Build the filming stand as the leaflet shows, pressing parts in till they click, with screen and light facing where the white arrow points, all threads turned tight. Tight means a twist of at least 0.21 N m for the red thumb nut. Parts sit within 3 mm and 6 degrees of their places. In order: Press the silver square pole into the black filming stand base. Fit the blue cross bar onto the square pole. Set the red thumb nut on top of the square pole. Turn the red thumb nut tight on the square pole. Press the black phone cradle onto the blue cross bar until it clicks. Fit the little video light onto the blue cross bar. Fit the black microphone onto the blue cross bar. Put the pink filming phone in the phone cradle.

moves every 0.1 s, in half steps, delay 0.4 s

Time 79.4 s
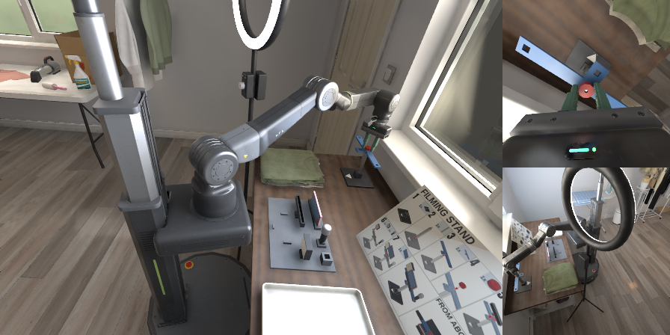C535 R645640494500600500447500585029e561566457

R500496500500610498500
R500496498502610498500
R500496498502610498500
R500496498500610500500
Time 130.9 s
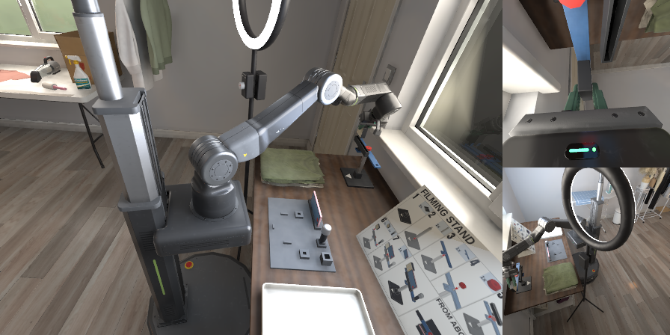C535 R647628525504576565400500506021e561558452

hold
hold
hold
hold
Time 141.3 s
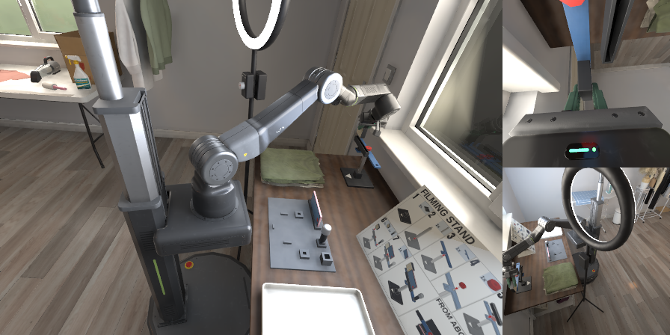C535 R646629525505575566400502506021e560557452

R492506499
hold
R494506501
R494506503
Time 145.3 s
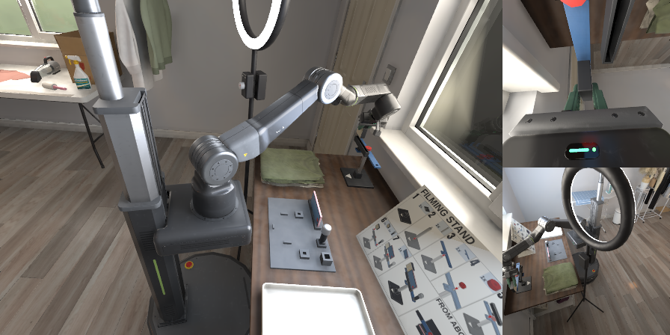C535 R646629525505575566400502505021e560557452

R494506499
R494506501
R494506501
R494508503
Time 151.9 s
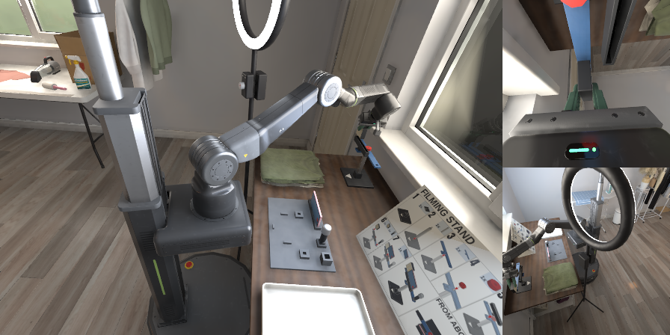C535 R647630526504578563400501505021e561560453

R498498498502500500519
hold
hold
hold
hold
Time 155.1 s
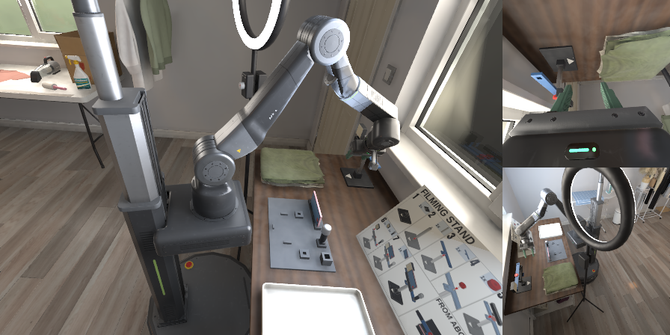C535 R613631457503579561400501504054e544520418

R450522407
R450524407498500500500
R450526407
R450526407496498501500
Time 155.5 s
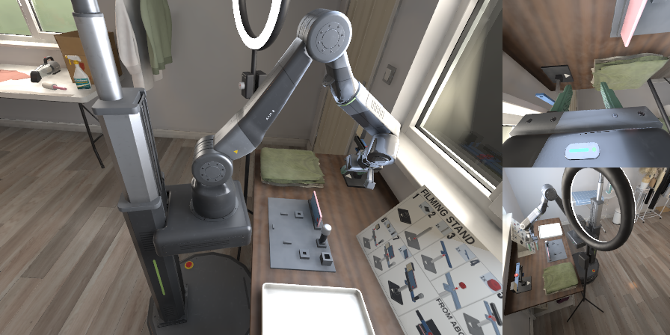C535 R603635436503580560400501503054e541516408

R450528407
R452532409
R453534411498500500500
R453534415496500501500
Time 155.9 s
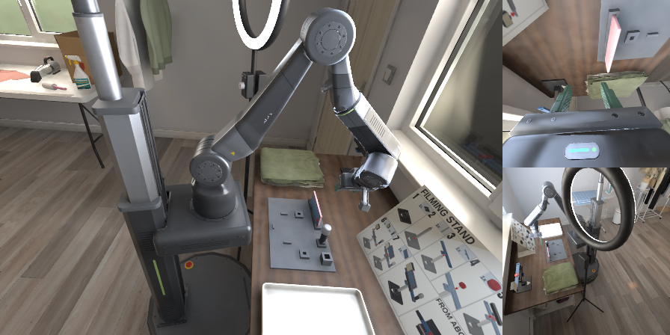C535 R592641416503580559400501503054e540516398

R457532424
R465526439
R474518456
R483512472
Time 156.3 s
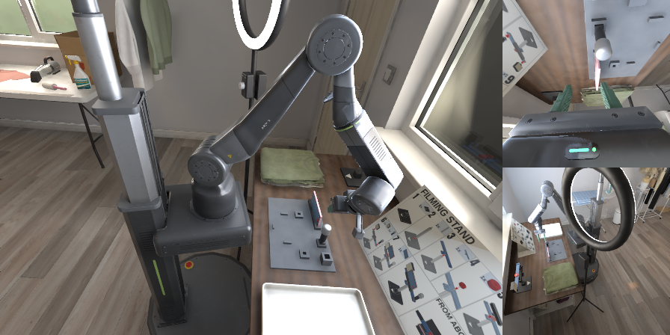C535 R582648396503581558400501503054e541518386

R489506486
R495502495
R496500501498500500500
hold
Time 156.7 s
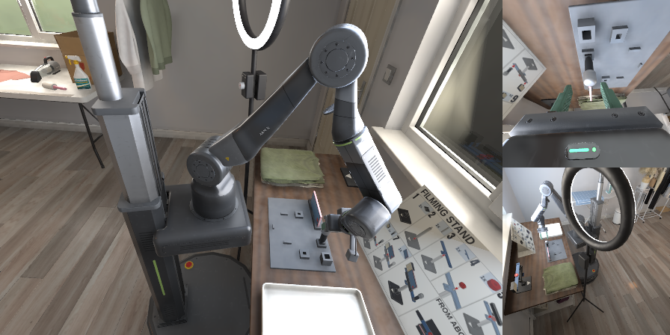C535 R576653383502582557400501503054e542521376

hold
R498498500
hold
R498498502
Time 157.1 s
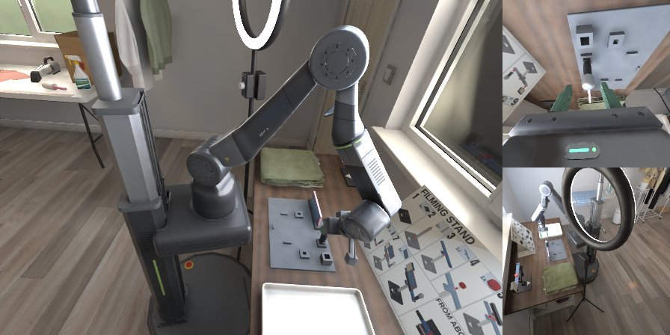C535 R575654382502582557400501503054e542521375

R499500504
hold
hold
hold
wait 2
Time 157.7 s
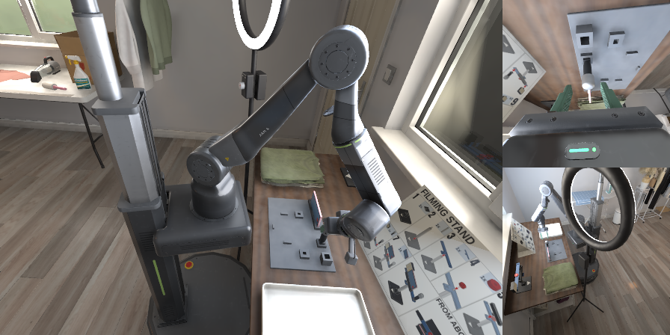C535 R575654382502582557400501503054e542521375

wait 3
R494510515
R493524530500500502500
R494536536
R497538531
R498532525
R499522518
R498510511
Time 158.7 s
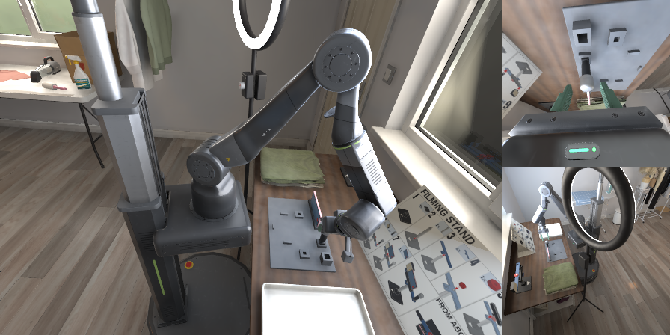C535 R575658386501582557400500502054e544523376

hold
hold
R498498500500500500460
R498498500500500500460
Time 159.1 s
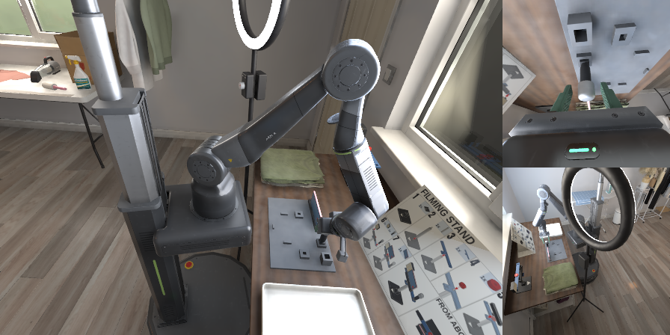C535 R574664391501582557400500502054e550527377

R498498500500500500460
hold
R498500502500500500460
R498500502500500498470
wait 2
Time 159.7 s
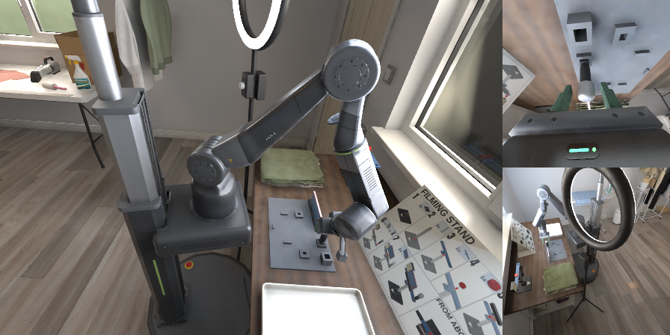C535 R574664391501582557400500502048e550527377

R498492502
R498478502
R496466501
R496466501
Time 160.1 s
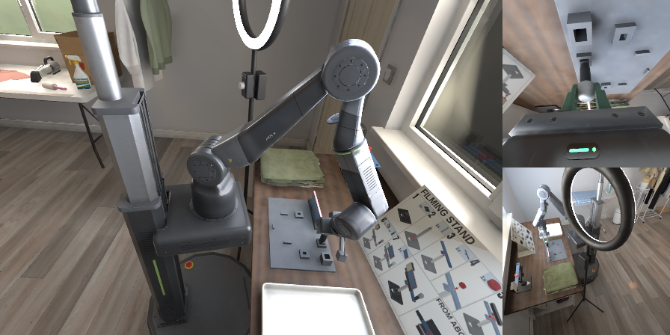C535 R574664391502582557400500503029e550527377

R498476500
R498488502
hold
hold
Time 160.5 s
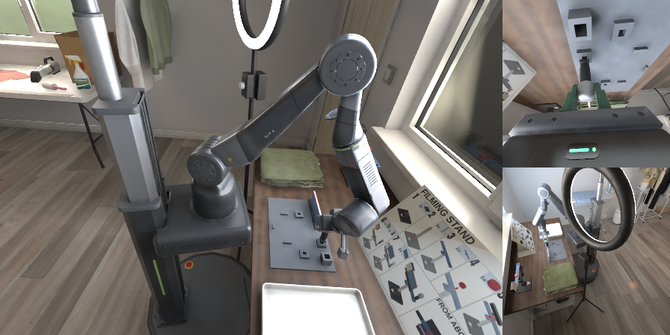C535 R574660391502582557400500503029e547524378

hold
R511492514
R524484533
R539474550500502500500
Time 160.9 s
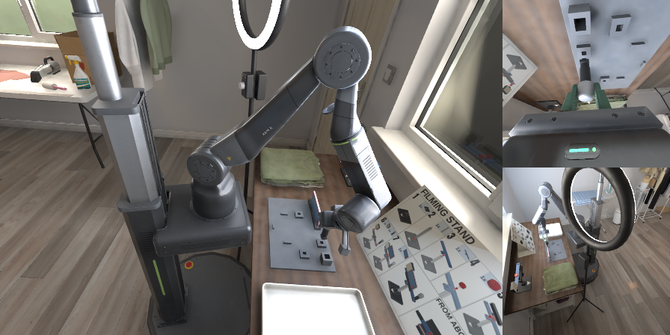C535 R574657391502582557400500502029e545522379

R549468563
R557464572
R560462577
R560460579
R560460577
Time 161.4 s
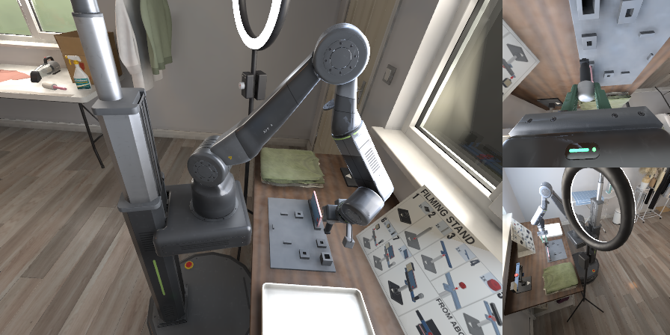C535 R579654397502582557400500503029e545521384

R562460577502502500500
R562460577
R560460577
R560460577
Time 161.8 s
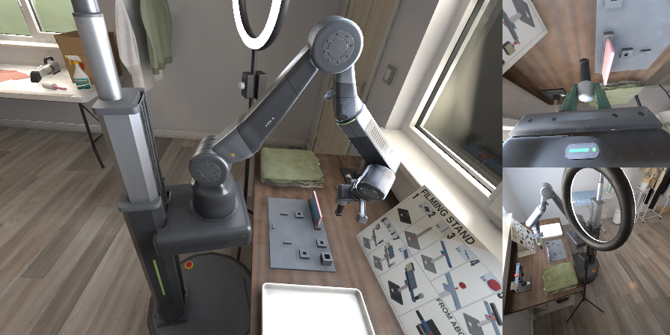C535 R593647413502582557400500503029e544519396

R562460577
R562462577500502500500
R562462577
R559460575
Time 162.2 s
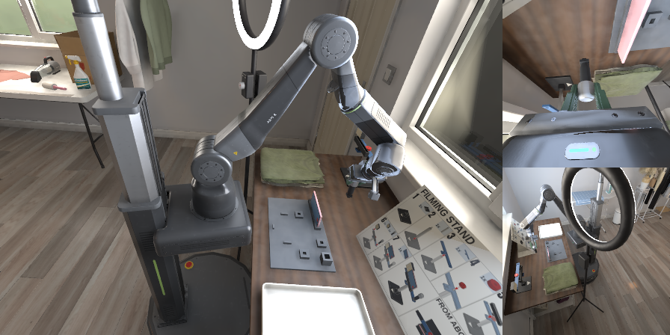C535 R606638430502582557400500504029e544519405

R559462573502502498500
R554464568
R544470558
R534476543
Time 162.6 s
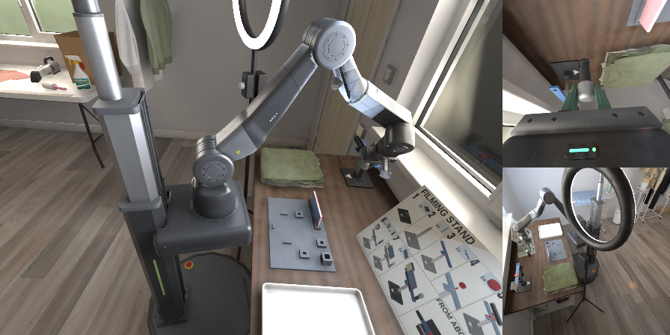C535 R620630447502582557400499505029e546521414

R523484527
R513490516
hold
hold
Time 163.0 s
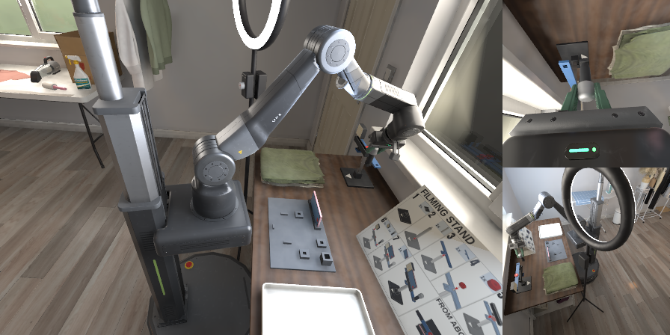C535 R632623462503582557400500505029e550526420

R498498498
hold
hold
hold
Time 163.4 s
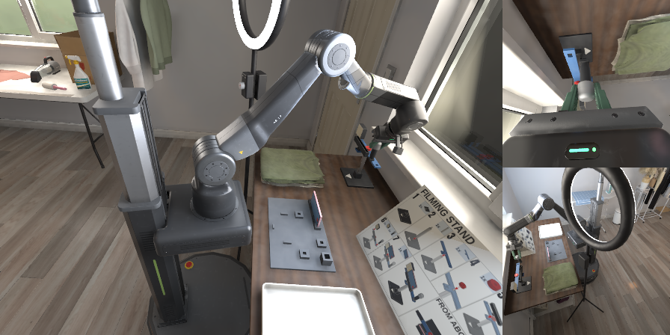C535 R635621466503582557400500505029e551528423

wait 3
R518502497
R536506494
R539510493
R530510495
R514512498
R502514498
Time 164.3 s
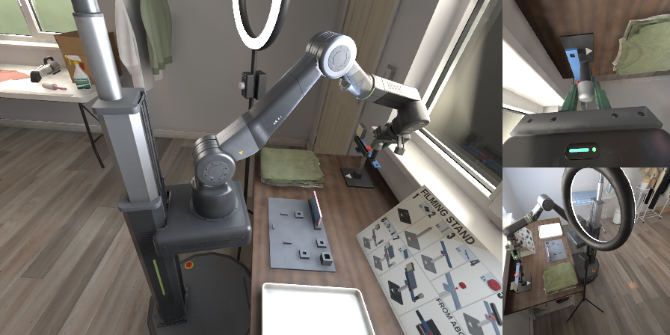C535 R638621466503582557400500505029e552529423

R498512498
R498510498
R498508500
R498502500
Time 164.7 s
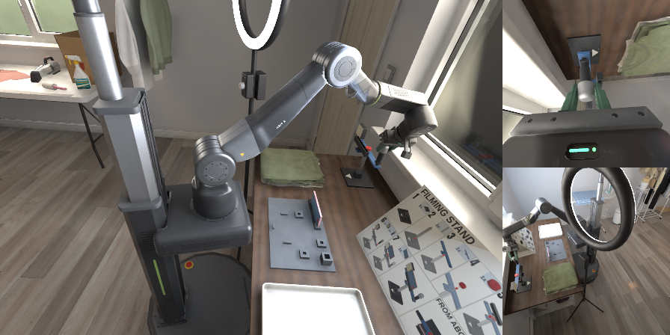C535 R643624465503582557400500505029e557534423

R498502500498500500500
hold
hold
R498510500
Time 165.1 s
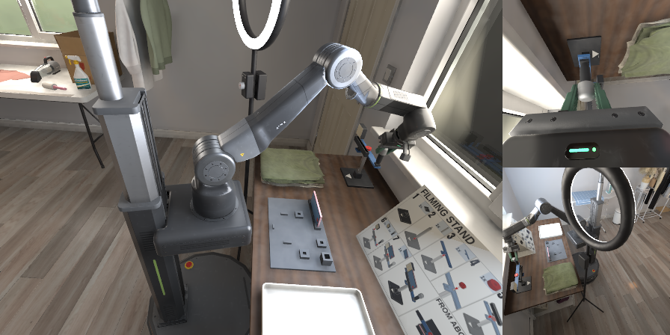C535 R643626465503582557400500505029e558535423

R498516500
R498520502
R498524502
R498524502
R498522502
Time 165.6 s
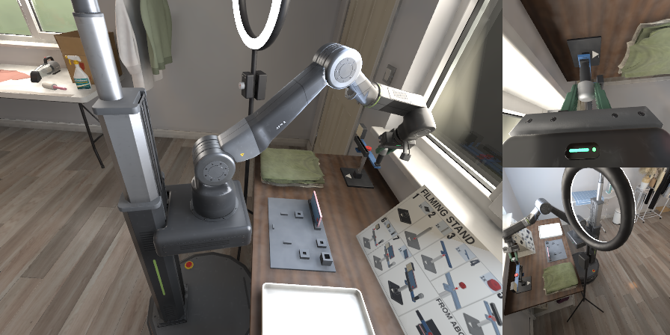C535 R643626465503582557400500505029e558535423

R498514502
R498506502
R498500500
R498498500
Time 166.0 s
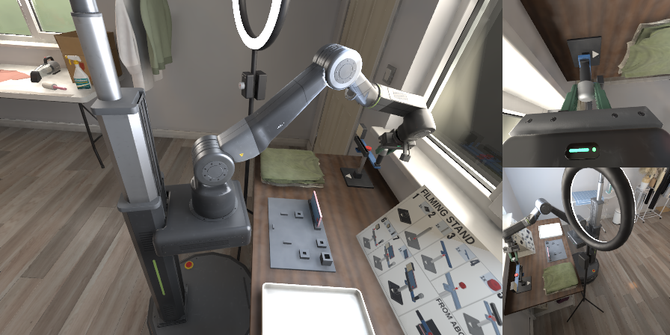C535 R643626465503582557400500505029e559536423

R496496501
hold
hold
R498496500500500500521
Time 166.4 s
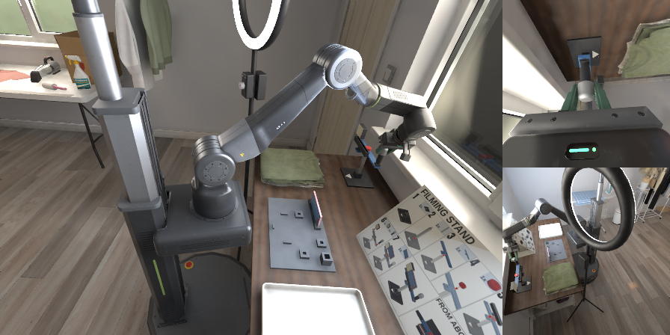C535 R644626465503582557400500505029e558536423

hold
hold
hold
R497498496
R498484486
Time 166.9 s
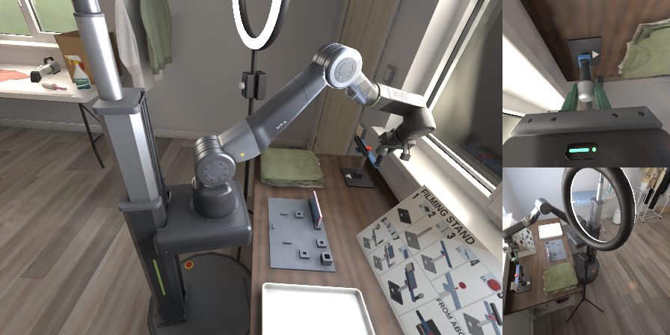C535 R643626465503582557400500506029e558535423

R496466474
R488456464
R479462459
R462486458
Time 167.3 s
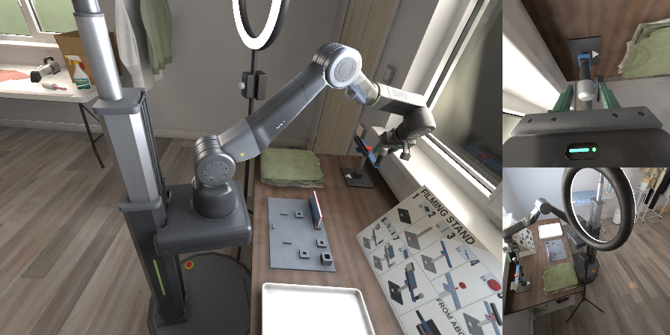C535 R643626465503582557400500505050e558535423

R445514461500500500482
R431534461
R422546458500498500500
R416552457
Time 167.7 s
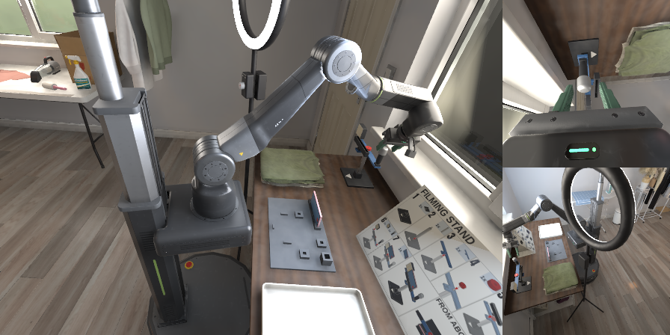C535 R641618458503582557400500506050e554530419

R416552457
R416550457
R414550458
R414552458
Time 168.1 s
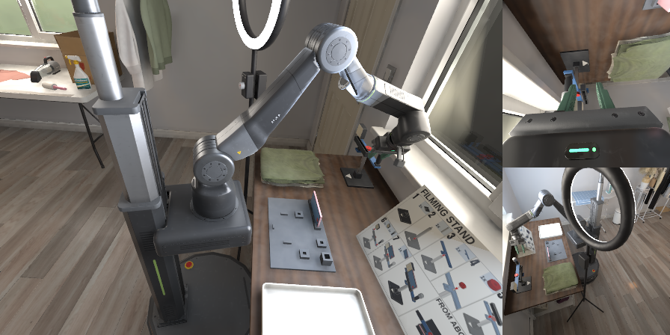C535 R627625449503582557400500505032e548523414

R416552457500498502500
R416550457
R416550457
R418550459
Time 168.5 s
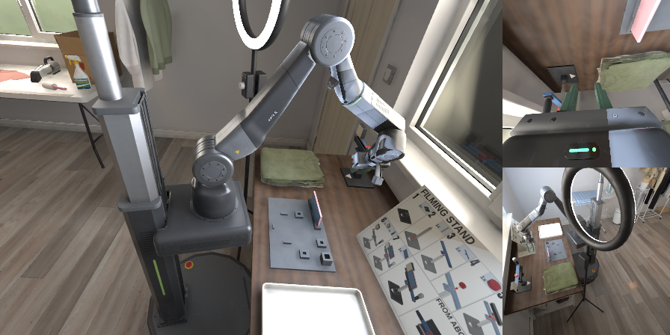C535 R609636440503582557400501505032e544519410

R425546462498498500500
R438538468
R451528476
R467518485500500500500
